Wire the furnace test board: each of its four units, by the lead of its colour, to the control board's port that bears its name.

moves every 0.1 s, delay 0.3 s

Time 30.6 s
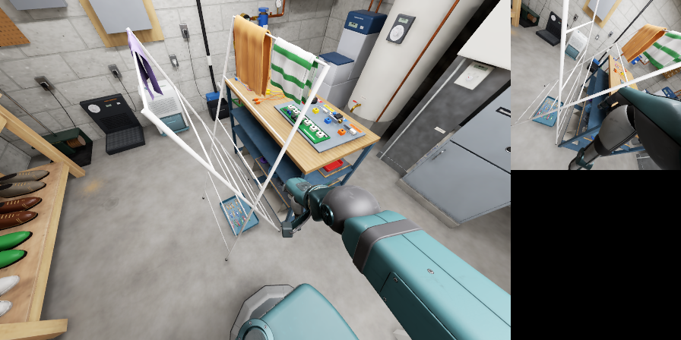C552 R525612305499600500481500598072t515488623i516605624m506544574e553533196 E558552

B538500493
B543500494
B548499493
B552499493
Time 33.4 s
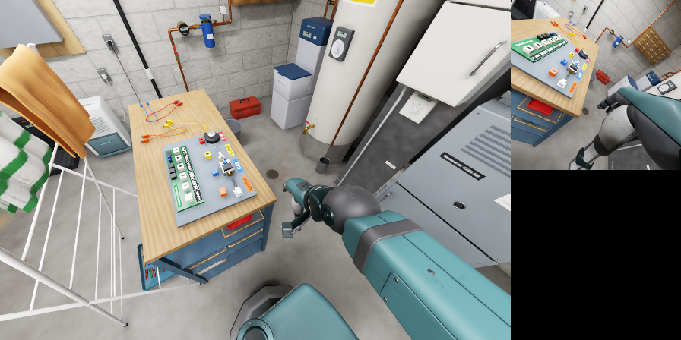C552 R525612305499600500481500598072t515488623i516605624m506544574e552533195 E558552

B538500501
B533500500
B528500500
B523500500
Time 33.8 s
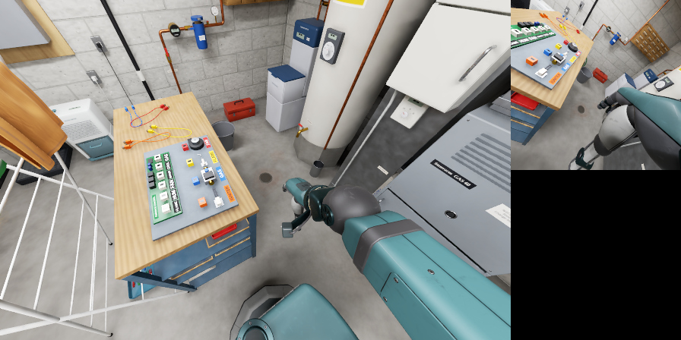C552 R525612305499600500481500598072t515488623i516605624m506544574e551533195 E558552

B517500500
B512500500
hold
B503500501
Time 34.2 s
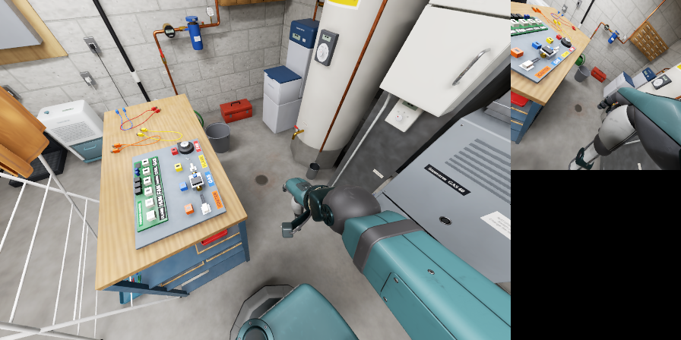C552 R525612305499600500481500598072t515488623i516605624m506544574e551533195 E558552

B505500506
B511500514
B517500523
B523500530
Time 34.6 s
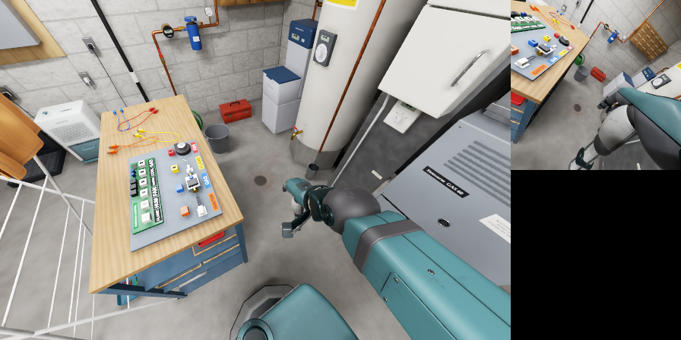C552 R525612305499600500481500598072t515488623i516605624m506544574e552533195 E558552

B528501538
R500500500 B533501545
B537501551
B542502556
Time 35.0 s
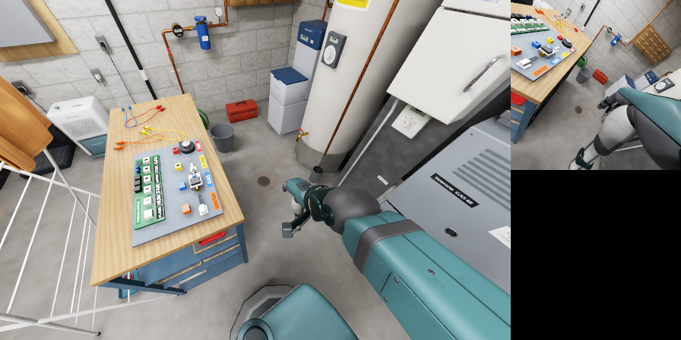C552 R525612305500600500481500598072t515488623i516605624m506544574e553533196 E558552

B546503563
R499500501 B550503567
B554503570
B557504575
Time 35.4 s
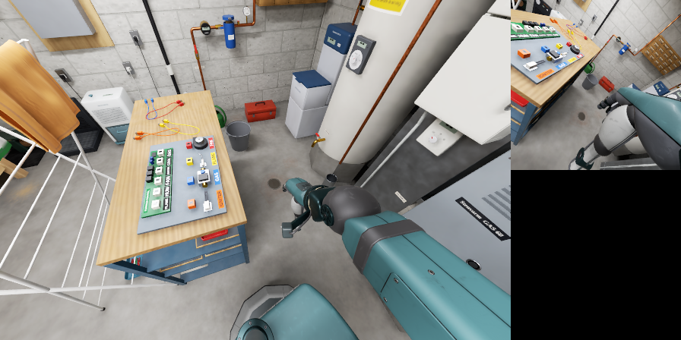C552 R525612305499600500481500598072t515488623i516605624m506544574e552533195 E558552

B560505580
B562505582
B563505583
B564505585
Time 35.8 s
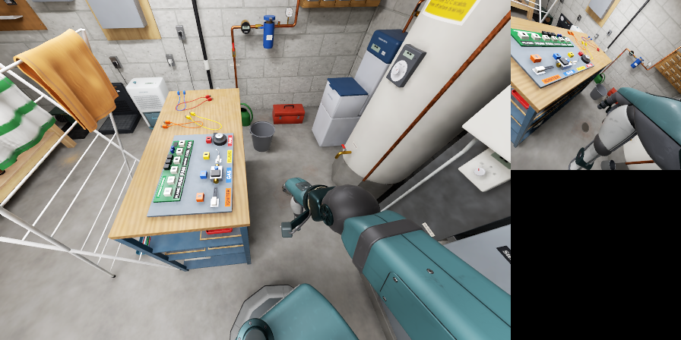C552 R525612305499600500481500598072t515488623i516605624m506544574e552533195 E558552

B565506586
B566506586
B566506585
B565505582
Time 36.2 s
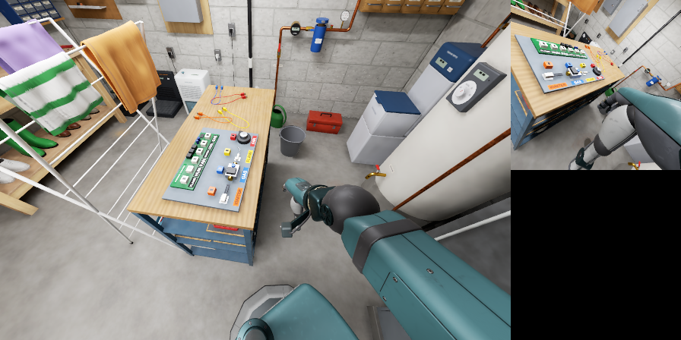C552 R525612305499600500481500598072t515488623i516605624m506544574e552533195 E558552

B563505581
B562505580
B560505579
B557505574
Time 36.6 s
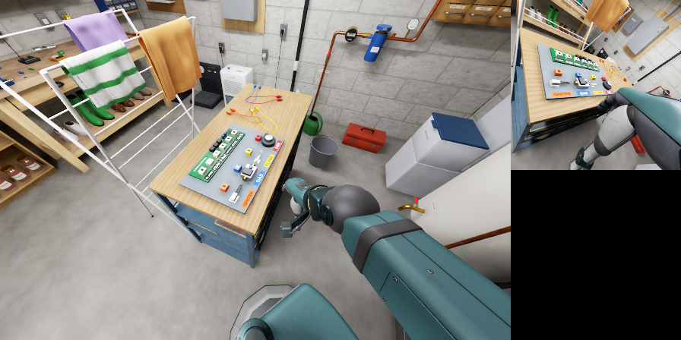C552 R525612305499600500481500598072t515488623i516605624m506544574e555533198 E558552

B553504569
B550504564
B546504559
B542503554
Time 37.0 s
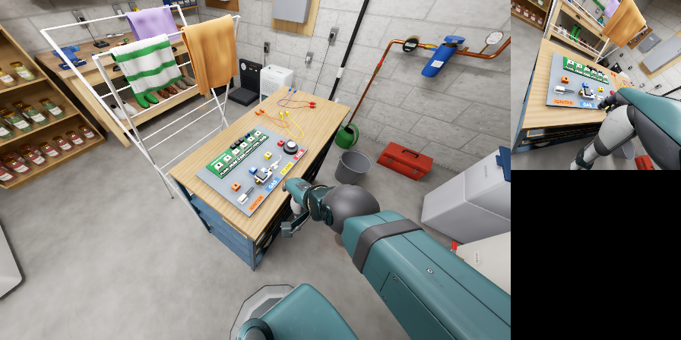C552 R525612305499600500481500598072t515488623i516605624m506544574e551533195 E558552

B538503546
B533502541
R500500500 B528502534
B522502527
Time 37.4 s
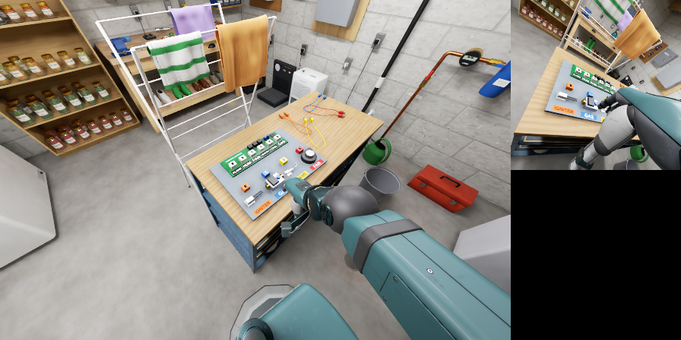C552 R525612305499600500481500598072t515488623i516605624m506544574e552533195 E558552

R500500499 B517501520
B511501512
R501499500 B506501506
hold
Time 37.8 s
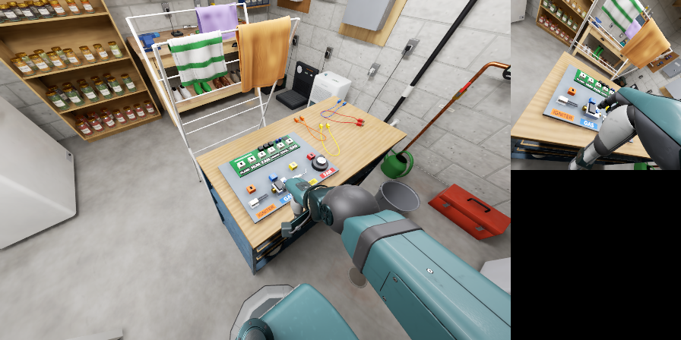C552 R525612305499600500481500598072t515488623i516605624m506544574e552533195 E558552

R500500500
hold
hold
hold
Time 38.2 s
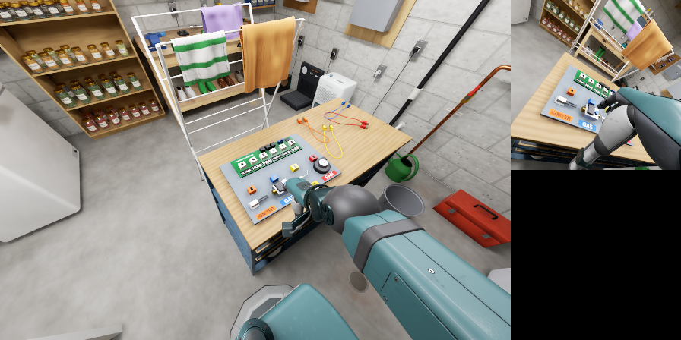C552 R525612305499600500481500598072t515488623i516605624m506544574e552533195 E558552

hold
hold
hold
R500499500 B500500500
